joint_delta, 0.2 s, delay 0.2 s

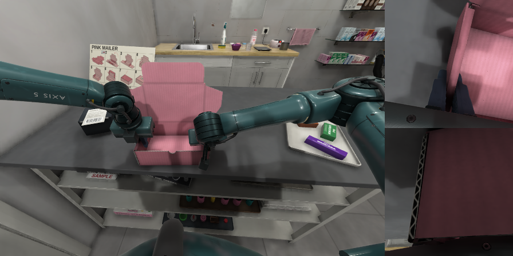R joints 96 31 -104 119 -128 87 -84, 482 -110 28, 60 -15 -78, 10 99 -12, 20. L joints 121 29 -127 107 -82 58 -115, 481 119 41, 25 -3 -97, -11 -99 0, 9. Torso joints 314. Camera 112 -11 394, 77 -10 -63, -12 -99 0

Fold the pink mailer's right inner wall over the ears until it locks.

R518534507532486463539500 L507502503503502504500491 T496
